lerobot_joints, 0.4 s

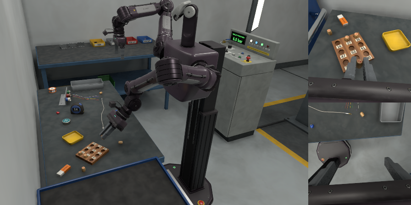R joints 27 143 -16 124 -76 49 109, 282 -433 276, 0 0 -100, 0 -100 0, 110. L joints 114 22 -129 117 -59 -41 4, 544 109 72, 74 7 -67, 7 -100 -2, 14. Torso joints 725. Base. Camera 757 1051 775, -39 -78 -48, -90 43 5
{"right_j1.pos": 27.5, "right_j2.pos": 143.0, "right_j3.pos": -15.9, "right_j4.pos": 124.2, "right_j5.pos": -76.5, "right_j6.pos": 48.9, "right_j7.pos": 109.3, "right_grip.pos": 100, "left_j1.pos": 113.6, "left_j2.pos": 22.1, "left_j3.pos": -128.7, "left_j4.pos": 116.8, "left_j5.pos": -59.0, "left_j6.pos": -40.7, "left_j7.pos": 4.4, "left_grip.pos": 13, "t1.pos": 724.5, "forward.pos": 0.0, "left.pos": 0.0, "turn_left.pos": 0.0}

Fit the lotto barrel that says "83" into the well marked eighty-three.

{"right_j1.pos": 27.7, "right_j2.pos": 143.0, "right_j3.pos": -16.2, "right_j4.pos": 124.3, "right_j5.pos": -76.5, "right_j6.pos": 48.8, "right_j7.pos": 109.2, "right_grip.pos": 100, "left_j1.pos": 103.8, "left_j2.pos": 23.7, "left_j3.pos": -131.4, "left_j4.pos": 112.6, "left_j5.pos": -49.5, "left_j6.pos": -63.8, "left_j7.pos": -3.4, "left_grip.pos": 0, "t1.pos": 725.1, "forward.pos": 0.0, "left.pos": 0.0, "turn_left.pos": 0.0}
